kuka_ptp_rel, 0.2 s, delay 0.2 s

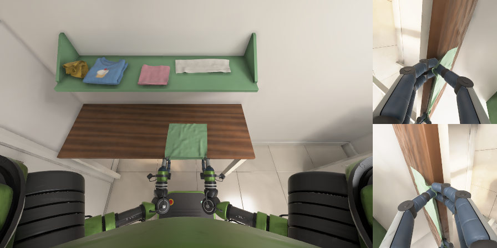R joints -69 -35 99 -109 -77 -55, 348 -112 808, 87 5 -48, -49 7 -87, 0, tips 0 -5 147, 12 2 146, -12 6 148. L joints -69 -35 99 -110 -77 -53, 347 115 807, 87 -7 -48, 48 7 87, 0, tips 0 7 146, 12 -3 147, -12 -3 147. Torso joints 626. Base. Camera 99 0 1617, 52 0 -85, 0 -100 0

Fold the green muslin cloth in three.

R: PTP_REL {A1 4.61, A2 -1.27, A3 5.59, A4 4.53, A5 6.96, A6 -5.12}
L: PTP_REL {A1 4.70, A2 -1.30, A3 5.83, A4 4.84, A5 7.33, A6 -5.70}
